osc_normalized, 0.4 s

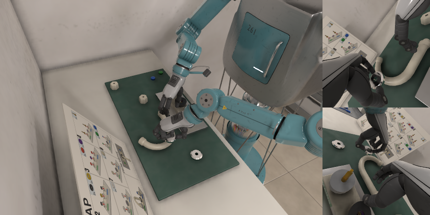R 434 -41 869, 0 0 -100, 91 42 0, 47, tips 22 19 124, 24 81 126, 7 81 125. L 503 87 858, 0 0 -100, -94 35 0, 22, tips 16 -21 107, 17 -72 108, 6 -45 63. Base. Camera 754 496 1480, -33 -64 -70, -90 43 3

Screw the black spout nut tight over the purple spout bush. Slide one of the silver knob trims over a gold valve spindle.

[-0.199, -0.128, -0.003, 0.000, 0.000, 0.000, -0.10, -0.029, -0.028, -0.003, 0.000, 0.000, 0.000, 0.000, 0.000, 0.000, 0.000, 0.000, 0.000, 0.000, 0.000, 0.000, 0.85, 0.000, 0.000, 0.000, 0.000, 0.000, 0.000, 0.000, 0.000, 0.000, 0.001, -0.002, -0.001]
